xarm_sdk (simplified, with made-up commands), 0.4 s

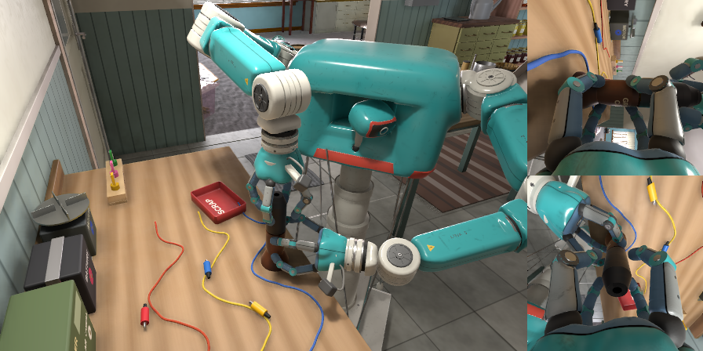R 520 -62 133, 1 1 -100, 2 -100 -1, 51, tips 0 -33 123, 33 0 123, 0 32 123, -32 0 123. L 521 -55 54, 11 -99 -7, 72 3 70, 44, tips 0 29 122, 28 0 123, 0 -28 123, -31 0 122. Base. Camera 991 122 521, -77 -35 -53, -42 91 1
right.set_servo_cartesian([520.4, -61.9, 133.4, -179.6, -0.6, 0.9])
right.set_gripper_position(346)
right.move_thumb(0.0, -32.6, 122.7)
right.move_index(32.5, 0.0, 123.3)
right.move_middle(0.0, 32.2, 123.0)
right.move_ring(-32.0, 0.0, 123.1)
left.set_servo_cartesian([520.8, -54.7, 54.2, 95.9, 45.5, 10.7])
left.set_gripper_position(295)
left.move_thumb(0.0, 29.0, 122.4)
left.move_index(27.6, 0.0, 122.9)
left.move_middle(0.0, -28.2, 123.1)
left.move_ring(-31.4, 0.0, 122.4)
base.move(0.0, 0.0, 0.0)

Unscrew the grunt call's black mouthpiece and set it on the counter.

right.set_servo_cartesian([520.3, -62.6, 133.0, -179.7, -0.5, -24.0])
right.set_gripper_position(129)
right.move_thumb(0.0, -18.0, 123.8)
right.move_index(20.9, 0.0, 123.6)
right.move_middle(0.0, 19.2, 123.1)
right.move_ring(-19.0, 0.0, 123.1)
left.set_servo_cartesian([520.9, -54.4, 53.6, 96.2, 45.4, 10.9])
left.set_gripper_position(193)
left.move_thumb(1.0, -3.0, 104.4)
left.move_index(-16.4, -6.0, 90.9)
left.move_middle(4.0, 17.8, 87.1)
left.move_ring(13.6, -6.0, 91.4)
